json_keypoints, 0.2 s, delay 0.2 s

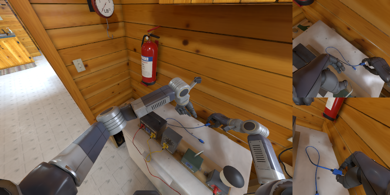R 499 -421 181, 17 16 -97, 97 13 19, 1, tips 15 36 124, 17 58 125, 7 45 62, -10 43 56, -22 42 51. L 473 -260 317, -38 -62 -69, -81 -14 57, 26, tips 15 -26 125, 24 -67 125, 6 -68 126, -10 -40 66, -22 -39 60. Base. Head 0 42. Camera 118 -3 766, 74 0 -67, 0 -100 0
{"right": {"points": [478.6, -440.0, 298.1, 488.5, -422.7, 179.3, 508.7, -420.0, 183.2], "thumb": [14.9, 35.8, 124.0], "index": [16.7, 58.0, 125.2], "middle": [6.7, 45.2, 62.4], "ring": [-10.0, 43.2, 55.7], "little": [-21.8, 41.7, 50.9]}, "left": {"points": [517.9, -185.7, 399.3, 454.0, -263.8, 330.2, 491.4, -257.2, 303.7], "thumb": [14.7, -26.3, 124.6], "index": [24.0, -67.2, 125.4], "middle": [6.3, -68.0, 125.6], "ring": [-10.0, -40.1, 65.7], "little": [-21.5, -38.9, 59.7]}, "base": [0.0, 0.0, 0.000], "head": [-0.002, 0.732]}

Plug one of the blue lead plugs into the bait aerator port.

{"right": {"points": [434.3, -387.4, 361.1, 453.0, -372.4, 243.1, 471.0, -364.2, 248.8], "thumb": [17.1, 52.5, 117.5], "index": [18.8, 41.5, 119.0], "middle": [6.6, 45.2, 62.4], "ring": [-10.1, 43.5, 55.5], "little": [-21.4, 41.5, 51.3]}, "left": {"points": [515.4, -167.6, 387.1, 446.3, -254.1, 335.3, 477.6, -246.3, 301.6], "thumb": [14.7, -26.4, 124.6], "index": [23.8, -67.3, 125.9], "middle": [6.4, -68.0, 125.8], "ring": [-10.0, -40.1, 65.4], "little": [-21.3, -39.1, 59.9]}, "base": [0.1, 0.0, 0.000], "head": [0.000, 0.732]}
